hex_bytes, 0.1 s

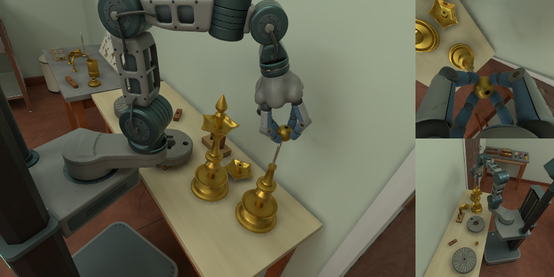R 225 353 518, 38 92 -3, 59 -27 -76, 34, tips 0 -28 156, 25 0 156, 0 25 157, -28 0 157. Base. Camera 698, 6 61 79, 100 -10 0

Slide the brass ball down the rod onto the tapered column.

7EB7F482F800800800E19800800800800800800800800800800800800800800800
